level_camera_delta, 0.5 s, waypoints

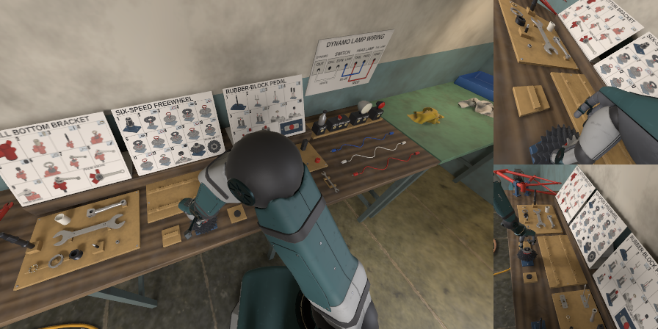R -212 712 330, -1 100 1, -78 -1 63, 44, tips 19 5 124, 15 84 125, 6 44 73. Base. Camera 796, 0 77 64, 100 0 0

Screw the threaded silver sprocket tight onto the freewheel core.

R537500475500501501494t496506500i500500500m500500500 B500500500
